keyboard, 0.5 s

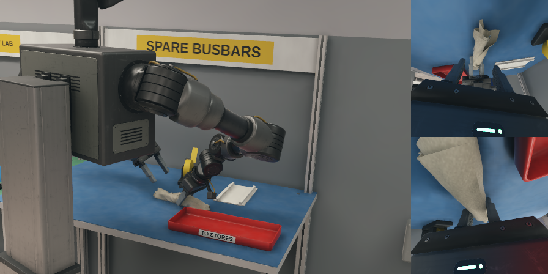R -60 616 1552, -46 82 35, -60 0 -80, 27. L -149 537 1598, 58 79 -17, 58 -25 78, 62. Base. Camera 1514, 1 23 97, 100 -4 0

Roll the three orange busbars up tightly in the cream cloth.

R> z3 L> d21 f14 s9 i1 q1 j9 x6
